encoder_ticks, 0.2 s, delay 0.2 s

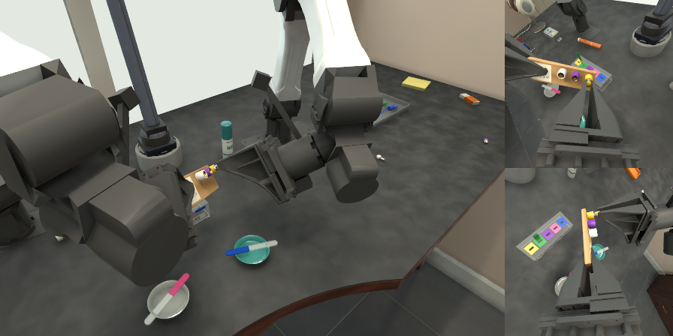R joints 24 17 94 69 46 45, 291 -43 153, -28 64 -72, 44 75 49, 8. L joints 23 18 108 67 30 46, 251 41 138, -44 -75 -49, -63 65 -42, 9. Camera 623 -146 447, -66 43 -61, 54 84 0
2321,2240,3115,2838,2570,2562,8,2311,2258,3272,2812,2394,2574,9

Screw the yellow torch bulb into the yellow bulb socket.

2321,2240,3115,2838,2571,2562,0,2343,2271,3187,2832,2386,2076,5
